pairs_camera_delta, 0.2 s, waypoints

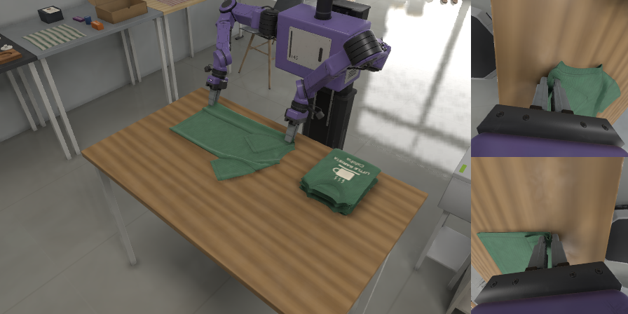R -106 -255 1715, -23 89 39, 61 -18 77, 13. L 220 -76 1498, -23 89 39, -61 18 -77, 13. Base. Camera 941, -2 -76 -65

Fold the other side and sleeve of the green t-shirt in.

R: position x=+1 y=-3 z=+0 rotation rx=+0.1 ry=+0.0 rz=+0.0 grip=+22 | L: position x=+1 y=-3 z=-1 rotation rx=-0.1 ry=-0.1 rz=+0.0 grip=+22 | base forward=+0 left=+0 turn_left=+0.1
